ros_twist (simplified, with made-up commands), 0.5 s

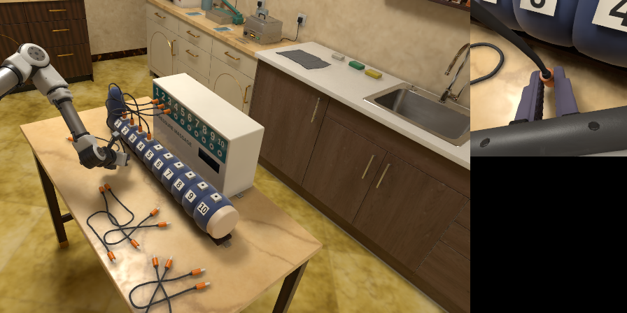R 725 67 833, 69 45 -57, 57 -82 5, 14. Base. Camera 281 -960 1687, 58 56 -59, 75 -64 13

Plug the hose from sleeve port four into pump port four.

twist: {linear: {x: -0.021, y: -0.016, z: 0.106}, angular: {x: -0.44, y: -0.19, z: 0.27}}
gripper: {position: 0.000}
cmd_vel: {linear: {x: 0.000, y: 0.000}, angular: {z: 0.000}}
